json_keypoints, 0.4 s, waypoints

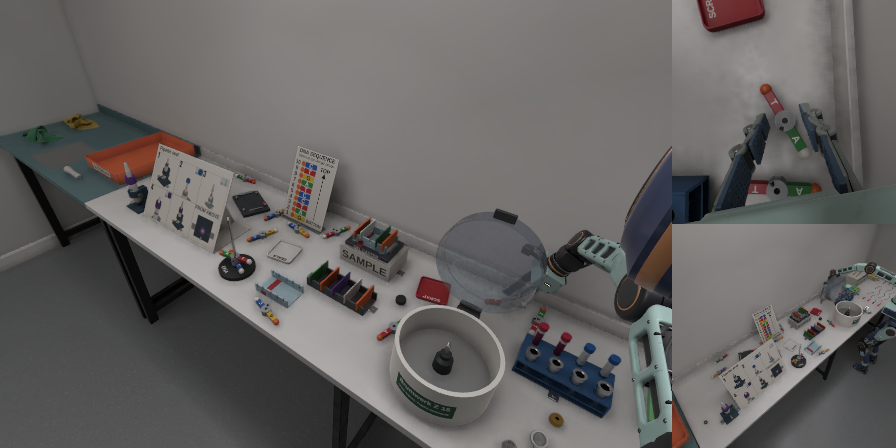R 687 281 862, 0 41 -91, 97 20 10, 47. Base. Camera -268 267 1687, 66 47 -58, 59 -81 2
{"arm": {"points": [686.4, 230.8, 971.1, 654.3, 273.8, 858.8, 719.2, 287.4, 865.1]}, "base": [0.0, 0.0, 0.000]}

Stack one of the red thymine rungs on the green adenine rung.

{"arm": {"points": [686.2, 230.9, 956.4, 654.3, 274.0, 843.9, 719.3, 287.4, 850.4]}, "base": [0.0, 0.1, 0.000]}
